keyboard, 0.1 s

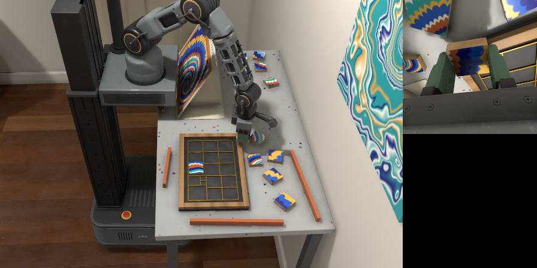R 170 1122 1101, 0 100 1, -20 1 -98, 47. Base. Camera 2007, 1 71 70, 100 -1 0

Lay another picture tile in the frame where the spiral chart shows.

> a4 s15 q8 x5
